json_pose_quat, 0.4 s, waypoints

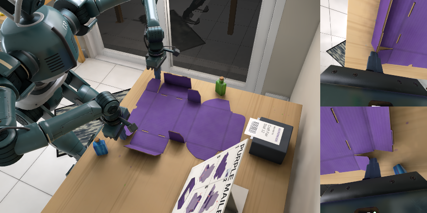R 434 -168 33, 0 11 -99, -1 -99 -11, 0. L 434 170 33, 1 -11 -99, 0 -99 11, 0. Base. Camera 854 -636 852, -31 59 -74, 92 38 -9
{"right": {"position": [0.434, -0.168, 0.033], "rotation": [0.055, -0.998, 0.003, -0.001], "gripper": 0.000}, "left": {"position": [0.434, 0.170, 0.033], "rotation": [0.056, 0.998, 0.002, 0.003], "gripper": 0.000}, "base": [0.000, 0.000, 0.000]}

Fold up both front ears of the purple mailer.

{"right": {"position": [0.434, -0.144, 0.050], "rotation": [0.165, -0.986, 0.003, -0.002]}, "left": {"position": [0.433, 0.146, 0.051], "rotation": [0.166, 0.986, 0.000, 0.004]}}
